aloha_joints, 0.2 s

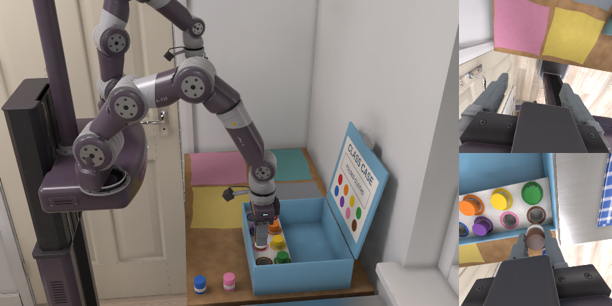R joints 9 37 22 92 0 29 -10, 465 -255 172, -1 0 -100, 1 -100 0, 32. L joints 25 1 4 126 0 48 -25, 314 306 377, 0 0 -100, 0 -100 0, 94. Torso joints 878. Base. Camera 301 -1269 1009, 7 87 -49, 100 -9 -1
[0.437, 0.021, 0.072, 2.206, 0.002, 0.843, -0.438, 1.00, 0.161, 0.652, 0.388, 1.606, 0.000, 0.504, -0.169, 0.34, 0.878, 0.000, 0.000, 0.000]

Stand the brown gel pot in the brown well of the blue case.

[0.438, 0.019, 0.072, 2.208, 0.001, 0.843, -0.439, 1.00, 0.169, 0.728, 0.398, 1.550, -0.009, 0.467, -0.169, 0.24, 0.878, 0.000, 0.000, 0.000]
